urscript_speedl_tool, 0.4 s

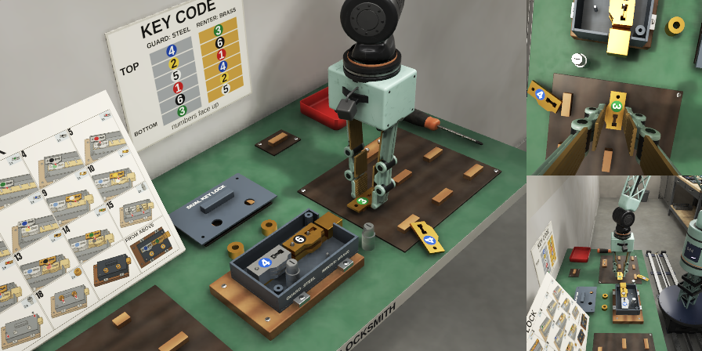R 135 712 919, 0 100 0, -69 0 73, 32. Base. Camera 750, -5 59 81, 100 8 0

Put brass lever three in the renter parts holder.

speedl(in_tool([0.000, 0.000, 0.000, 0.00, 0.00, 0.00]), a=5)
rq_move(190)
set_base([0.000, 0.000, 0.000])
